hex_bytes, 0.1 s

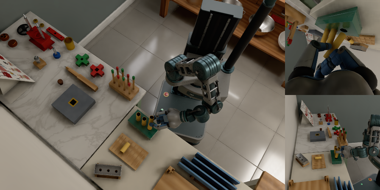R 97 1220 443, -88 48 2, -21 -33 -92, 20, tips 0 -16 157, -23 0 94, 0 22 159, 17 0 124. Base. Camera 1335, 3 90 44, 100 -3 0

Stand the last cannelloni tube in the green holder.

8267E5819800800800F7D800800800800800800800800800800800800800800800
